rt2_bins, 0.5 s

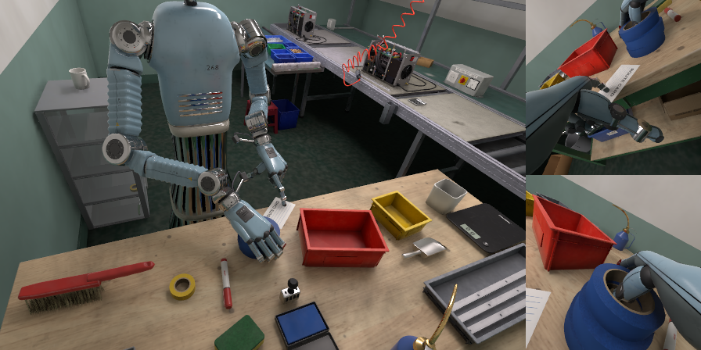R 560 82 927, 4 24 -97, 92 38 13, 11, tips 16 77 126, 25 104 127, 6 104 127, -11 98 122, -27 102 106. L 305 190 905, -6 -8 -99, -97 -24 8, 83, tips 68 -22 116, 20 -182 113, 6 -63 69, -9 -58 64, -21 -58 56. Camera 1003 -167 1596, -71 33 -63, 36 93 8

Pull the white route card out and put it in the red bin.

0 128 129 128 128 128 128 255 128 123 130 129 131 129 128 129 128 128 128 128 128 128 128 153 138 153 138 93 127 53 128 127 128 132 122 124 128 128 128 128 128 128 128 128 128
